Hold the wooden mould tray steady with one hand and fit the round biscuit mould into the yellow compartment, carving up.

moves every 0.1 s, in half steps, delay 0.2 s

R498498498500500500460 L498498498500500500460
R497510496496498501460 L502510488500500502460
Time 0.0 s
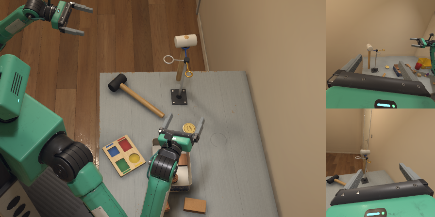C558 R550797424538506592586462467110e511871325 L454794525598507481480506402110e338858549

R495530493488496504460 L508528471501502506460
R494548489483494506479 L518548451503504510460
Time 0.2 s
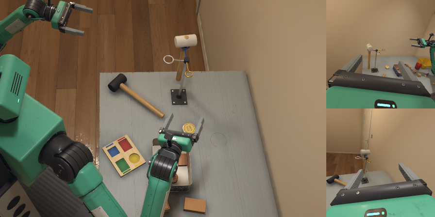C558 R550797424538507592586462467096e511871325 L454794524598507481480506402097e338858549

R494560487479494507500 L524562434504504512460
R494570485473492508500 L528574424504506514460
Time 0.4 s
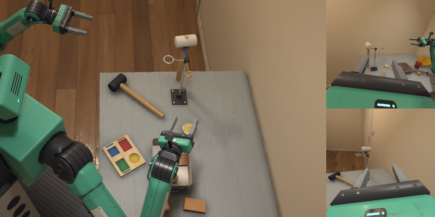C558 R549801424536512592588462471064e510871325 L455798521597510480479505402058e339858549

R494576485471490508500 L528576422504506516472
R492580483469490510500 L528578422504506516500
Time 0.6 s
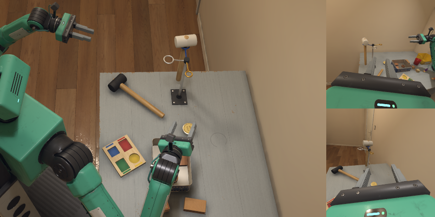C558 R549810422533523592590462478064e506873323 L459807512596516478477506403007e343861548

R494582483469490510500e479494477 L528576424504504516500
R491584481469490510500e478490475 L528580420502506516500
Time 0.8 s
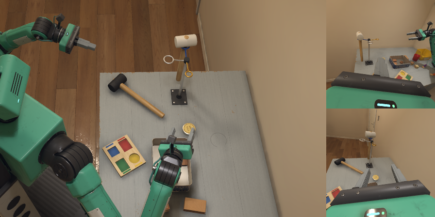C558 R549819420528534590592463485064e504873321 L462815503595522476474506404000e347864547

R491582481471490508500e479488477 L528578420502506516500
R492580483469490508500 L526578422504506516500
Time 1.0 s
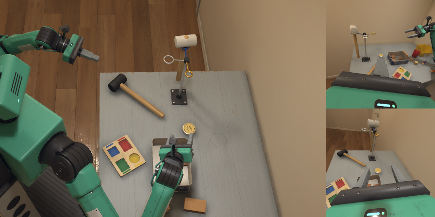C558 R548828418524545586593465493064e501872319 L466824495593527475472506404000e352867545

R494578483469490510500 L526576424504506518500
R494578483469490510500 L526578424504506518500
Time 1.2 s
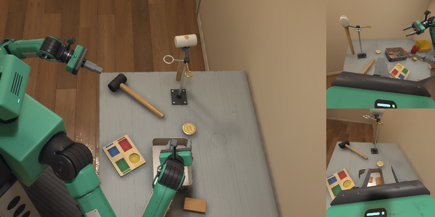C558 R548835417520552583594467498064e500872318 L468830489591531474471505405000e355869544

R492582483469490510500 L528578422504506516500
R492582483469490508500 L528578422504504516500
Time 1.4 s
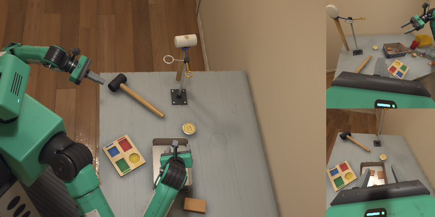C558 R548845415514564576596471506064e499870315 L472840479588539472468505406000e364874539

R494578483469492508500 L526578422504504516500
R494578485469492508500 L526580422504506516500
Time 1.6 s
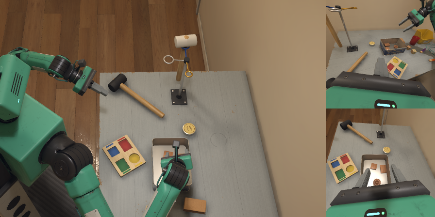C558 R547852414510570570596475511064e498869314 L475847473586543471466504406000e367876537

R492580485469490510500e512466486 L525580426504506516500
R492578487471490510500e517464490 L523584430504506516500
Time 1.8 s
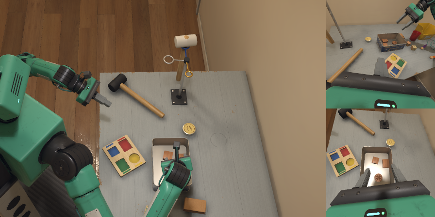C558 R547861412506578562596479517064e498867312 L478855464583548470464504407000e373879533

R494576487471490508500e521464493 L521590433502506516500
R493572491471492508500 L517592443502506516500
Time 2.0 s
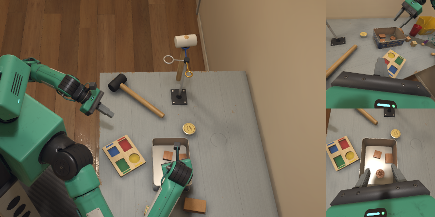C558 R546870411500585553596485523064e499863311 L481864457579553470462503407000e378883528

R495564493475492507500 L510592456504506514500e512520472
R495550495478494505500 L505580473504504512500e502514482
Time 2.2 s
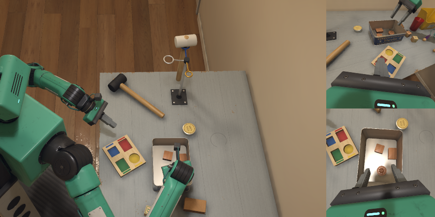C558 R546880409495591542596492528064e503858310 L484876449574559468460501408000e382887522

R495540495482494504500 L500562484501502510500e496512488
R495526495490496503500 L499536492501502506500
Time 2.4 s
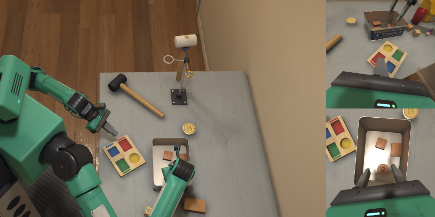C558 R546886409492594534595497531064e506855311 L485885446571563468458501409000e382889520

L498516498
hold
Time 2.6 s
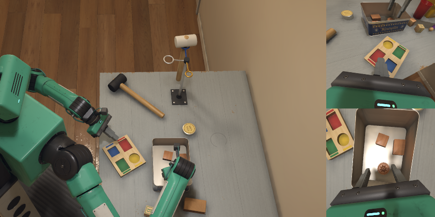C558 R545889408490595530595500533064e507853311 L485890445569564468458500409000e382890519

hold
hold
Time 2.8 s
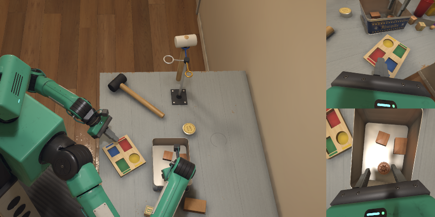C558 R545890408490595530595500533064e507853311 L485890445569565467457500410000e382890519

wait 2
R496496501 L496498499
R496494501 L496496499
hold
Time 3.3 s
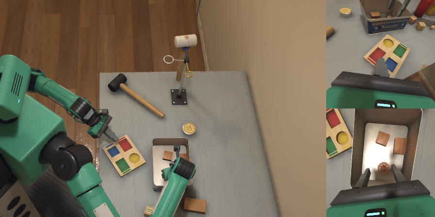C558 R545889408490595530595500532064e507853311 L485890445569565467457500410000e382890519

hold
R500502500498500500500 L498502498
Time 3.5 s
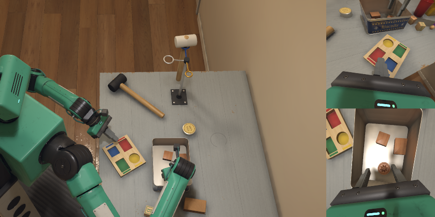C558 R545889408490595530595500532064e507853311 L485890445569565467457500410000e382890519

R508516499494500499500 L501512496
R514532498490500497500 L505524495
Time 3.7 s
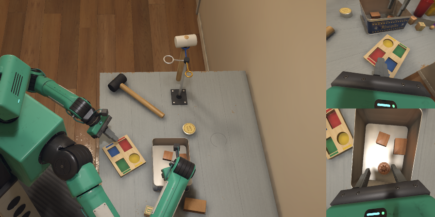C558 R545889408490595530595500533064e508853311 L485890445569565467457500410000e382890519

R510538499492500497500 L503528496
R504534499496500497500 L500524498
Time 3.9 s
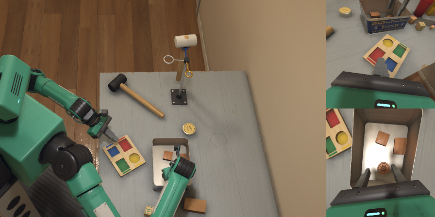C558 R547891408490596527595500533064e509851312 L485892444569565467457500410000e381891518

R498524498 L498516498
R496514499500500498460 L498512498
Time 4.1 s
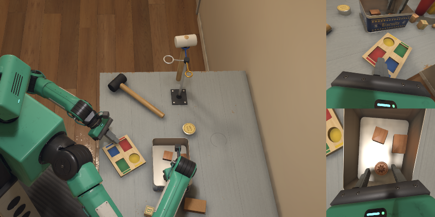C558 R548895408491597525595501533064e510851312 L486894444569565467457500410000e381891518

R498504500500500500460 L498508500
R498500500500500500460 L498508500
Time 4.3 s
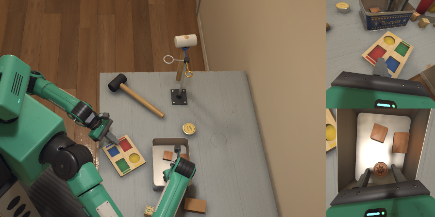C558 R548898408492597524595500533064e510851312 L486896444569565467457500410000e380892517

R498500500500500500490
R498500500500500500490
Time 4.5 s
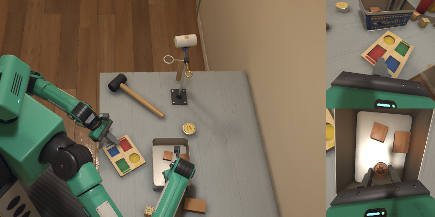C558 R548899408492597524595500533045e510851312 L486897444569564467457500410000e380892517

R498500500500500500490
hold
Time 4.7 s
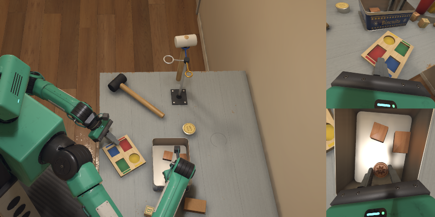C558 R548899408492597524595500532045e510851312 L486897444570564467457500410000e379893517

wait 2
R498478498506494501500
R498456498513488504500
R498430498519484510500
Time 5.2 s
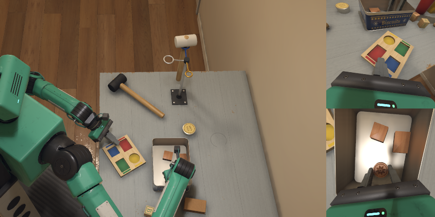C558 R548899408492597524594500533045e509852312 L486897444570564467457500410000e379893517

R496416501526484513500
R483410506530484514500e488518500
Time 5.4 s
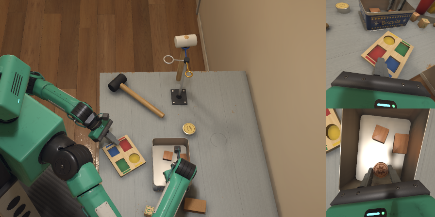C558 R548893408488595529593500538045e508853312 L486897444570564467457500410000e379893517

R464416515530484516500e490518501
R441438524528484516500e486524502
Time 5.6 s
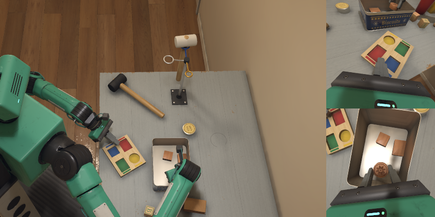C558 R547884408482591538590500543045e507856312 L486897444570564467457500410000e379893517

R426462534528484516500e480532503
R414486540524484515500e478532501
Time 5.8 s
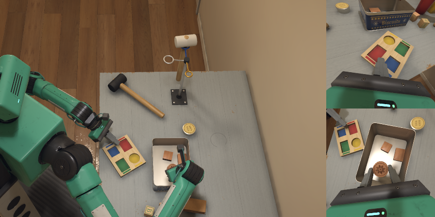C558 R543876410475585546588500548045e505858312 L486897444570564467457500410000e379893517

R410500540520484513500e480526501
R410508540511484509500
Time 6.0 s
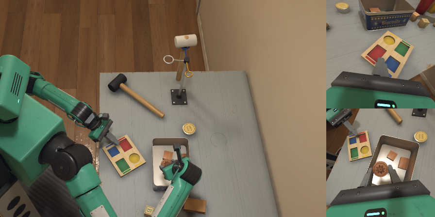C558 R537873413469580551585500552045e504860312 L486897444570564467457500410000e379893517

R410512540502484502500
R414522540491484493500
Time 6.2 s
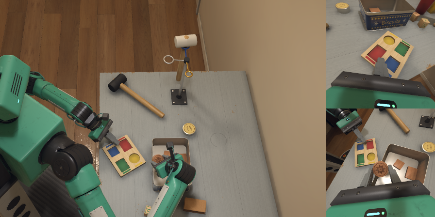C558 R525873418461574555581500558045e502863312 L486897444570564467457500410000e379893517

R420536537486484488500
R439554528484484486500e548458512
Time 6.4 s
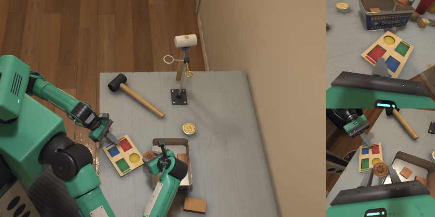C558 R518875421458574553579500562045e502863313 L486897444570564467457500410000e379893517

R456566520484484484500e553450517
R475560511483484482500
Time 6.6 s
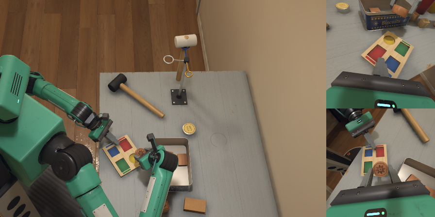C558 R508880426459579545574500567045e509858315 L486897444570564467457500410000e379893517

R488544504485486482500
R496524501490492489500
